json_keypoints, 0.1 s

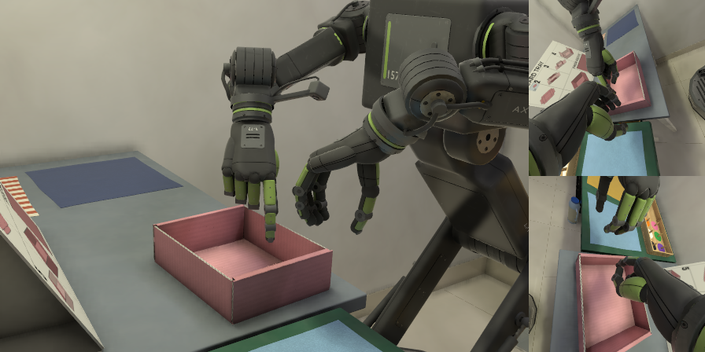R 515 116 104, -8 -12 -99, 53 84 -14, 0, tips 33 78 95, 29 109 121, 5 41 64, -10 37 58, -22 37 55. L 486 262 144, 1 -3 -100, -36 93 -3, 37, tips 15 -21 125, 21 -73 125, 4 -72 125, -13 -73 121, -28 -75 109. Base. Camera 981 828 438, -53 -79 -31, -84 54 3
{"right": {"points": [525.3, 129.8, 222.8, 510.0, 107.7, 105.5, 520.6, 124.4, 102.6], "thumb": [32.9, 77.8, 94.8], "index": [28.9, 109.4, 121.2], "middle": [5.1, 40.6, 63.9], "ring": [-9.7, 37.4, 58.3], "little": [-22.0, 37.5, 54.5]}, "left": {"points": [485.2, 265.9, 263.6, 475.7, 288.6, 142.8, 496.1, 235.8, 144.5], "thumb": [15.1, -20.8, 124.6], "index": [20.7, -72.5, 125.1], "middle": [3.9, -72.2, 125.2], "ring": [-12.5, -73.0, 121.4], "little": [-27.8, -74.6, 108.8]}, "base": [0.0, 0.0, 0.000]}

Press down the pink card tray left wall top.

{"right": {"points": [527.0, 150.9, 219.9, 512.3, 129.2, 102.4, 522.9, 146.2, 99.6], "thumb": [32.9, 77.7, 94.7], "index": [28.9, 109.3, 121.6], "middle": [5.2, 39.8, 64.7], "ring": [-9.8, 37.7, 58.2], "little": [-21.6, 37.5, 54.8]}, "left": {"points": [472.5, 281.7, 280.4, 458.8, 305.0, 160.1, 485.5, 254.9, 160.7], "thumb": [15.0, -20.1, 124.5], "index": [20.7, -72.8, 125.1], "middle": [3.9, -72.3, 125.0], "ring": [-12.5, -72.3, 121.3], "little": [-27.5, -74.2, 109.3]}, "base": [-0.1, 0.1, 0.000]}
